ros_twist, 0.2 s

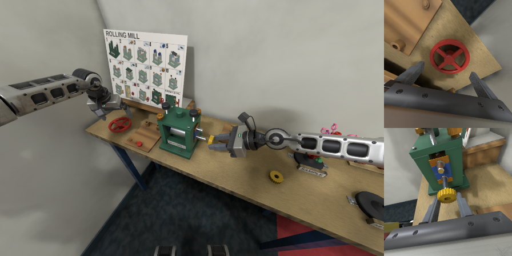R 442 -89 904, 35 79 -50, 91 -41 0, 39. L 598 347 909, 26 3 -97, -10 99 0, 110. Base. Camera 122 -1 1292, 72 -1 -70, -1 -100 0

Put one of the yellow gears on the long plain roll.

right_twist: {linear: {x: 0.011, y: 0.045, z: -0.001}, angular: {x: -0.05, y: 0.00, z: 0.00}}
right_gripper: {position: 0.029}
left_twist: {linear: {x: 0.000, y: 0.000, z: 0.000}, angular: {x: 0.00, y: 0.00, z: 0.00}}
left_gripper: {position: 0.110}
cmd_vel: {linear: {x: 0.000, y: 0.000}, angular: {z: 0.00}}
